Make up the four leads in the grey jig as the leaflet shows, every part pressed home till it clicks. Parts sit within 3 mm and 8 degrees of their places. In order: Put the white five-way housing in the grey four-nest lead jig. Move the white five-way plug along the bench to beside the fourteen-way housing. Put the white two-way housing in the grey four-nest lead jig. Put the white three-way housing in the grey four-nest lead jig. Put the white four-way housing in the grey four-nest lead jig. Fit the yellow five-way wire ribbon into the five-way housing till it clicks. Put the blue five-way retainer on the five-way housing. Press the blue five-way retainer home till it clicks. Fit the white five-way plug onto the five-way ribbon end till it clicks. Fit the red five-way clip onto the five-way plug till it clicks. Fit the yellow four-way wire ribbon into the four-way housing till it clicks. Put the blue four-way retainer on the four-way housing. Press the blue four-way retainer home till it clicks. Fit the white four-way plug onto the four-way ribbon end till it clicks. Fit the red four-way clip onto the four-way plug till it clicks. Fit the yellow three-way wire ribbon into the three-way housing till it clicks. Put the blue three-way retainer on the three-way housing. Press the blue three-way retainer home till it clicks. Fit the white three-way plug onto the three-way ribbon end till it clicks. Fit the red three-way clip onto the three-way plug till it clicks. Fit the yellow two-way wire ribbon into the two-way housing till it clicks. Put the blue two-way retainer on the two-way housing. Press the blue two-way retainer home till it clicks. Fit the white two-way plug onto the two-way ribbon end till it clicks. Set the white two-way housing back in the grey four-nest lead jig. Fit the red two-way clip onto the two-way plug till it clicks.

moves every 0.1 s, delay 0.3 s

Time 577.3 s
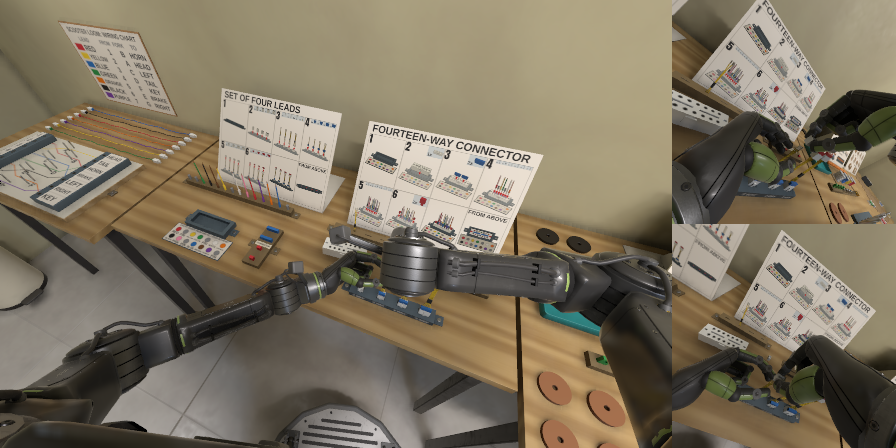C548 R525617326494599509543494590000t515538624i516556625m507544564r490542557l478541552e593581291 L524630329596506472472501404010t515465624i524441626m506441626r490459566l479461560e410613279 E506549

Lt500496500i500505500m500505500
Lt500497499i500502499m500501499
Lt501491497i499503498m500503498r500500498l500500498
L500498499t501486494i498505497m499505496r500500497
Lt501486494i498506497l501500497
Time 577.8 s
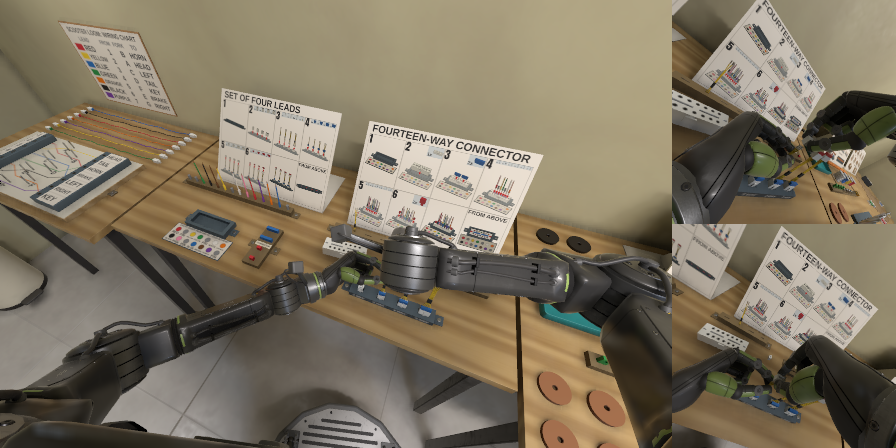C548 R525617327494599509543495590000t515538624i516556625m507544564r490542557l478541552e593581291 L524630329596506472472501404000t515461625i524447626m506447626r490459566l479461560e410613279 E506549

L500498500i498508498m499507497r500500497
L500498500r500500497l501499497
Lt501488496i498508497
L500498499r500500497l500500498
Li499507497l500500498
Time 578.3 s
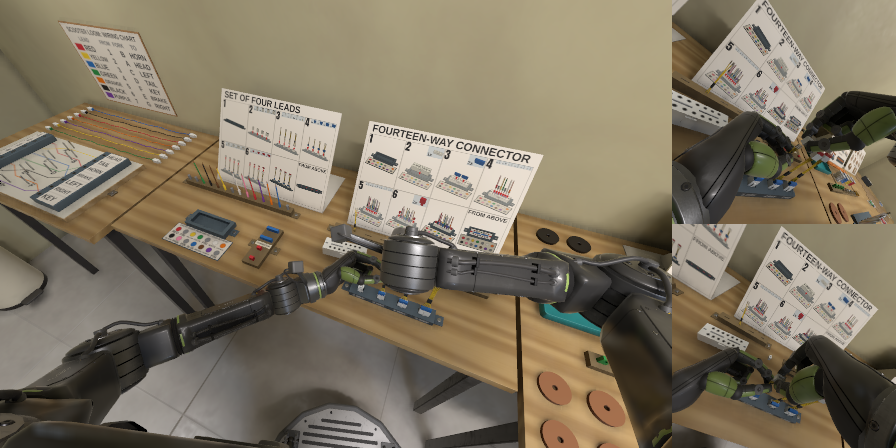C548 R525617327494599509543495590000t515538624i516556625m507544564r490542557l478541552e593581291 L524629329596506472472501404000t515459623i523447625m506447625r490459563l479461557e410613279 E506549

Lt502486495r500500497l500500498
hold
Lr499499498l500499498
hold
hold
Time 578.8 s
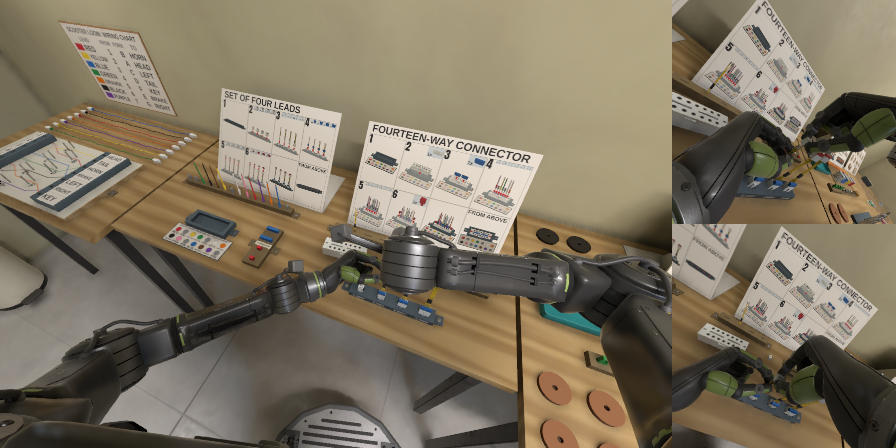C548 R525617327494599509543495590000t515538624i516556625m507544564r490542557l478541552e593581291 L524629329596506472472501404000t515459624i524448625m506447625r491460558l479460553e410612279 E506549

Lr500499499l500499499
hold
hold
hold
hold
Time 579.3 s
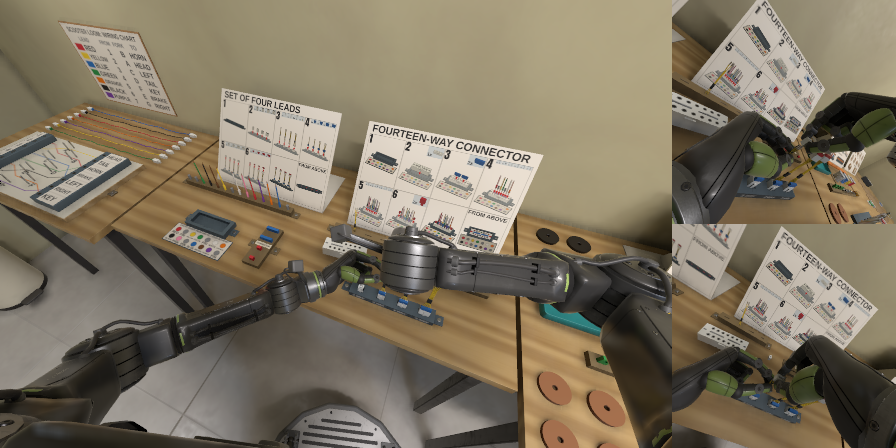C548 R525617327494599509543495590000t515538624i516556625m507544564r490542557l478541552e593581291 L524629329596506472472501404000t515459624i524447625m506447625r490459557l478459551e410612279 E506549

hold
hold
hold
hold
hold
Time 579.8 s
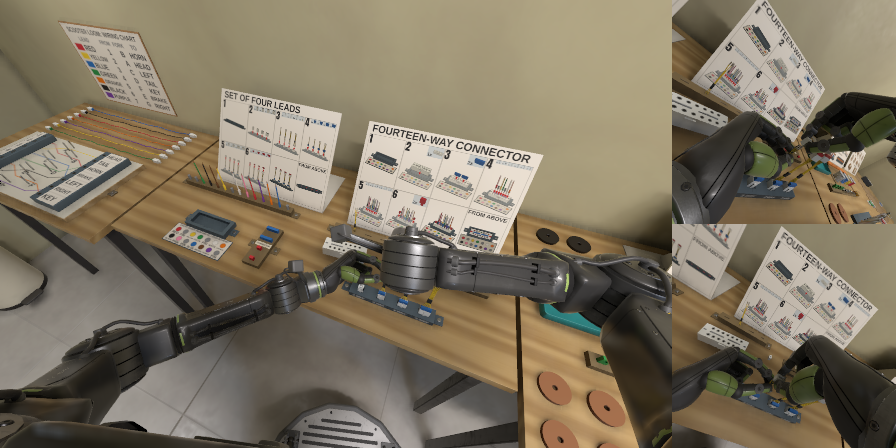C548 R525617327494599509543495590000t515538624i516556625m507544564r490542557l478541552e593581291 L524629329596506472472501404000t515459624i524447625m506447625r490458556l478458551e410612279 E506549

hold
hold
hold
hold
hold
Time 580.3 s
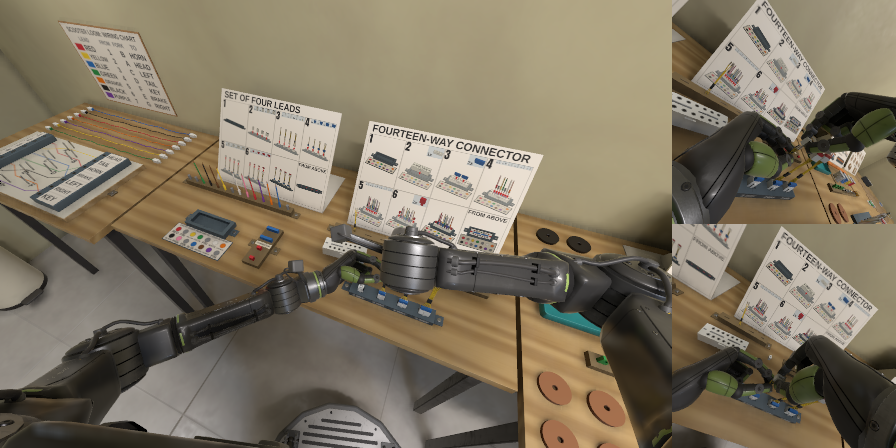C548 R525617327494599509543495590000t515538624i516556625m507544564r490542557l478541552e593581291 L524629329596506472472501404000t515459624i524447625m506447625r490458556l478458551e410612279 E506549

hold
hold
hold
hold
hold
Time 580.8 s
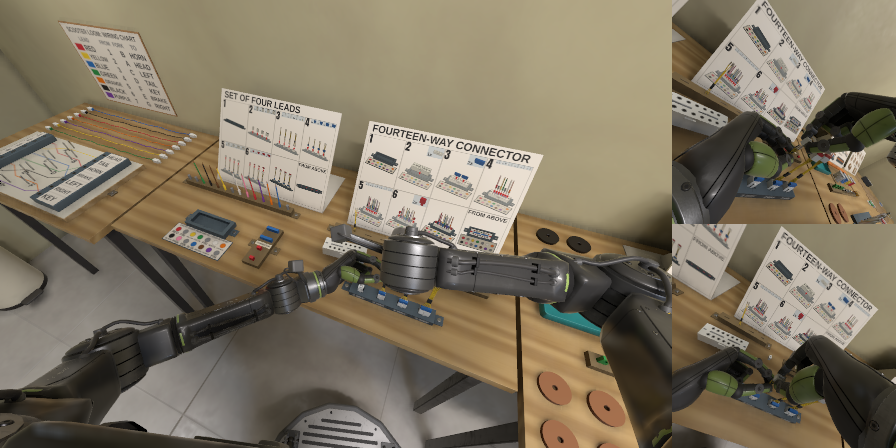C548 R525617327494599509543495590000t515538624i516556625m507544564r490542557l478541552e593581291 L524629329596506472472501404000t515459624i524447625m506447625r490458556l478458551e410612279 E506549

hold
hold
hold
Rt502507497i501494498
hold
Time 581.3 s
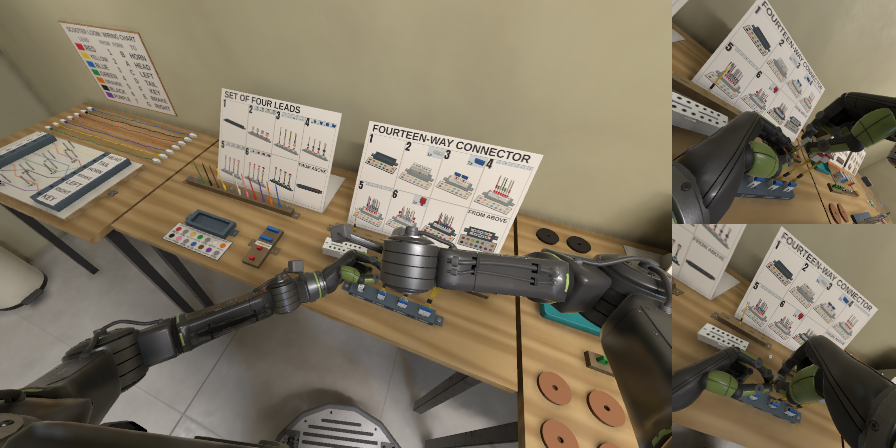C548 R525617327494599509543495590000t515538624i516556625m507544564r490542557l478541552e593581291 L524629329596506472472501404000t515459624i524447625m506447625r490458556l478458551e410612279 E506549

hold
hold
hold
hold
hold
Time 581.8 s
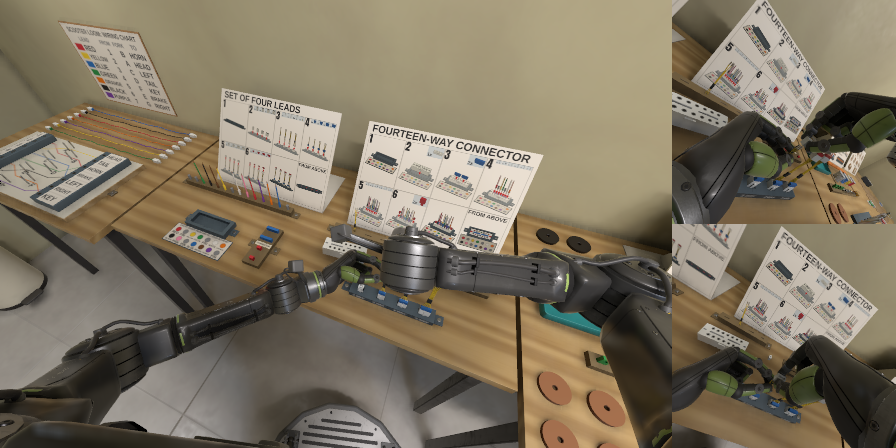C548 R525617327494599509543495590000t516538623i516557625m507544564r490542557l478541552e593581291 L524629329596506472472501404000t515459624i524447625m506447625r490458556l478458551e410612279 E506549

hold
hold
hold
hold
hold
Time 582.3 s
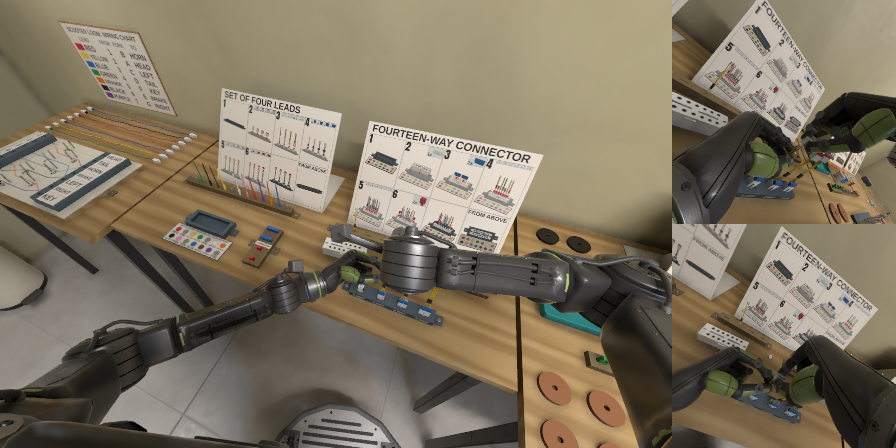C548 R525617327494599509543495590000t516538623i516557625m507544564r490542557l478541552e593581291 L524629329596506472472501404000t515459624i524447625m506447625r490458556l478458551e410612279 E506549

hold
Lt501487495i498508497r500499500
Rt500506499
hold
hold
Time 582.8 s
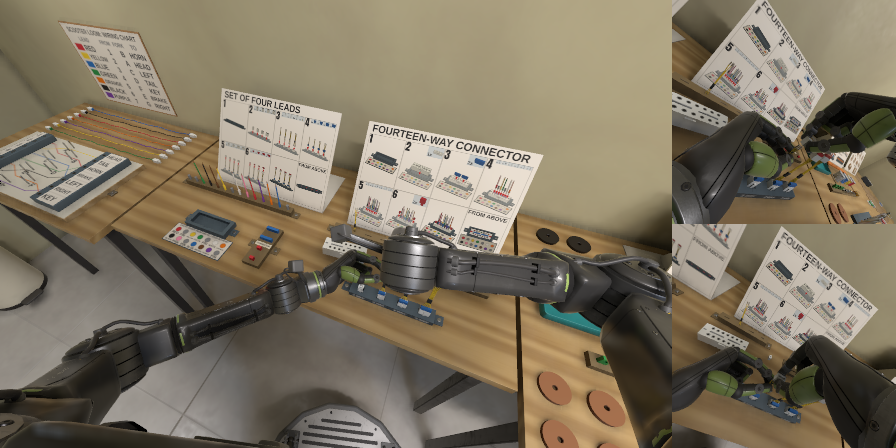C548 R525617327494599509543495590000t516538623i516557625m507544564r490542557l478541552e593581291 L524629329596506472472501404000t515459624i524447625m506447625r490458556l478458551e410612279 E506549

hold
hold
hold
hold
hold
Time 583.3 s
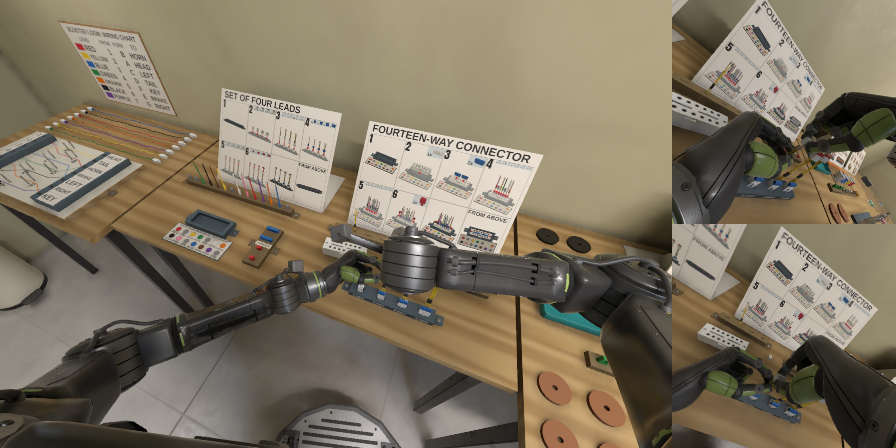C548 R525617327494599509543495590000t515538624i516557625m507544564r490542557l478541552e593581291 L524629329596506472472501404000t515459624i524448625m506447625r490457556l478458551e410612279 E506549

hold
hold
hold
hold
hold
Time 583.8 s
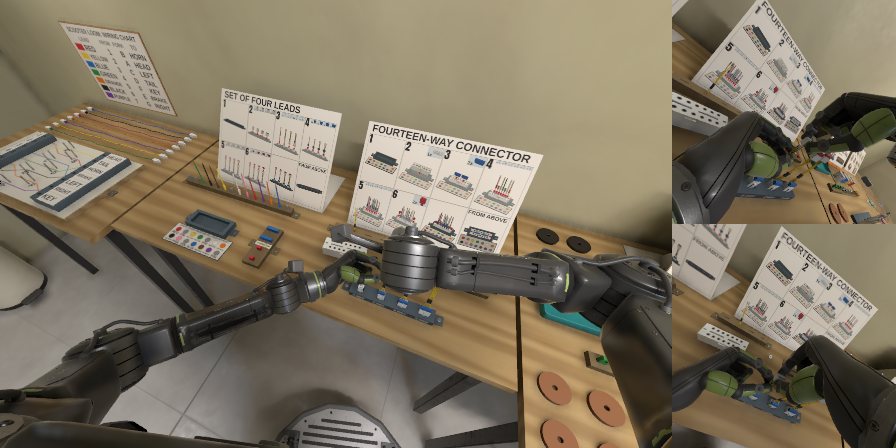C548 R525617327494599509543495590000t515538624i516557625m507544564r490542557l478541552e593581291 L524629329596506472472501404000t515459624i524448625m506447625r490457556l478458551e410612279 E506549

hold
hold
hold
hold
hold
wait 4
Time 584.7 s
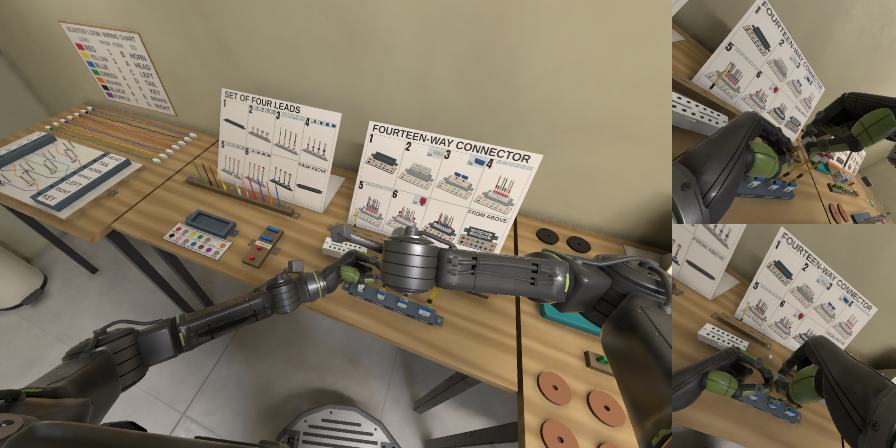C548 R525617327494599509543495590000t515538624i516557625m507544564r490542557l478541552e593581291 L524629329596506472472501404000t515459624i524448625m506447625r490457556l478458551e410612279 E506549

hold
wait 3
Lt502487495i497508496
hold
hold
hold
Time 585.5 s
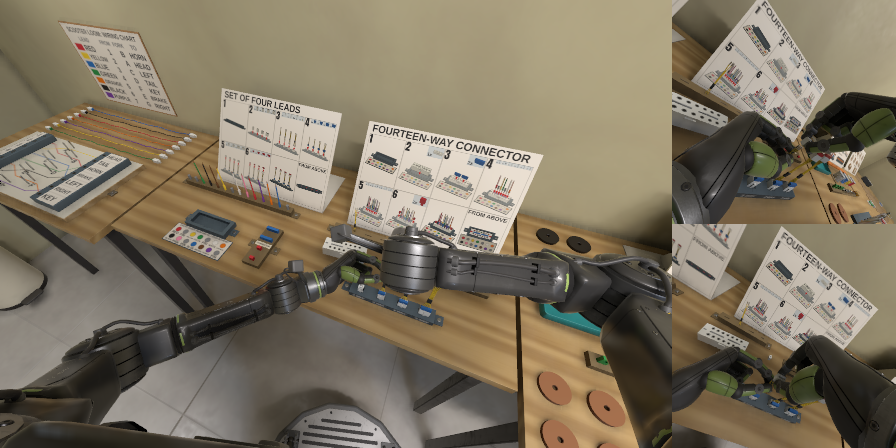C548 R525617327494599509543495590000t515538624i516557625m507544564r490542557l478541552e593581291 L524629329596506472472501404000t515459624i524448625m506447625r490457556l478458551e410612279 E506549

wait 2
R499500499501501499500
R498500499501501498500
R499501499
R500501500
R500502499
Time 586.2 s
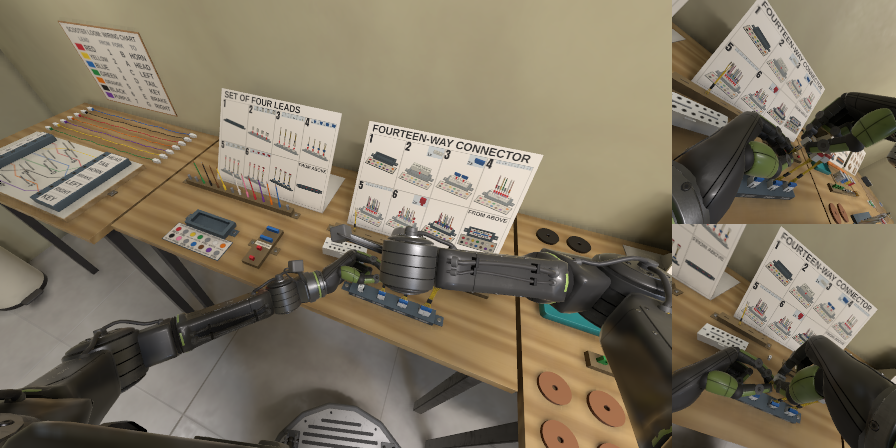C548 R525617327495599509543494590000t515538624i516557625m507544564r490542557l478541552e593581291 L524629329596506472472501404000t515460624i523448625m506447625r490457556l478458551e410612279 E506549

hold
R500501499
R500501499 Li499507497
hold
hold
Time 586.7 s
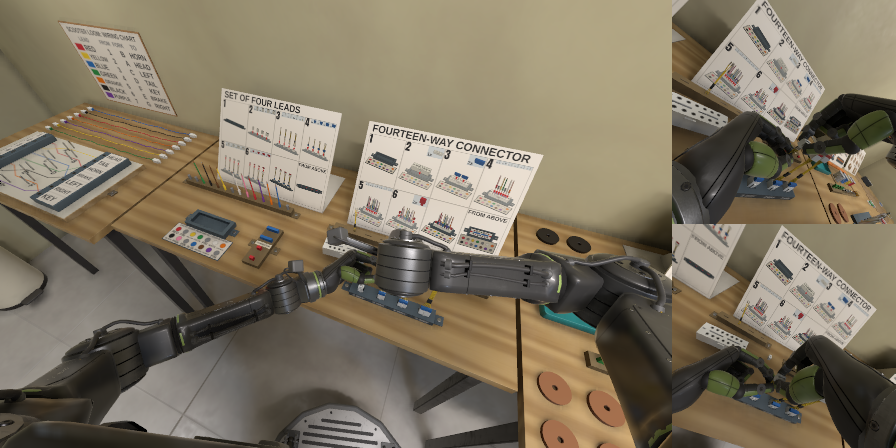C548 R525618327496599510543493590000t515538624i516557625m507544564r490542557l478541552e592582292 L524629329596506472472501404000t515460624i523448625m506447625r490457556l478458551e410612279 E506549

hold
hold
hold
hold
hold
hold
